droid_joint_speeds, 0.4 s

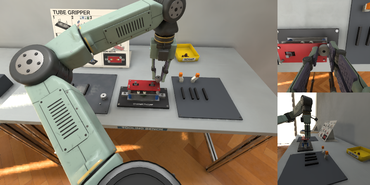R joints -47 107 70 108 67 103 -63, 654 -77 973, 0 0 -100, -6 -100 0, 24. Torso joints 590. Base. Camera 236 1 1319, 68 1 -73, 1 -100 0

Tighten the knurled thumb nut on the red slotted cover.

[0.01, 0.00, 0.01, -0.01, 0.00, -0.01, 2.25, 0.85, 0.002, 0.000, 0.000, 0.000]
